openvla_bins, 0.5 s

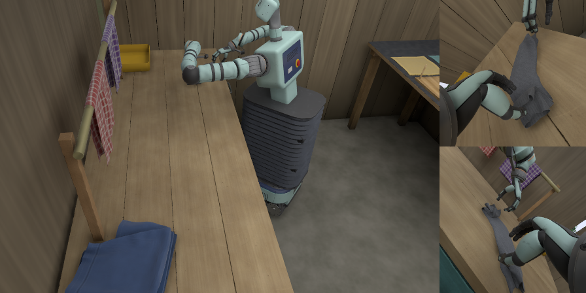R -12 -538 2189, -42 79 45, -82 -11 -57, 40, tips 13 13 104, 18 66 105, 4 66 105. L -158 -453 2066, -1 82 58, 20 57 -80, 42, tips 12 -12 104, 18 -67 105, 4 -67 105. Base. Camera 1893, 4 -75 -66

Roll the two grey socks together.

128 128 128 128 128 128 129 128 128 128 128 128 128 128 128 128 131 143 118 187 121 137 153 128 128 128 128 128 128 128 128 128 128 128 128
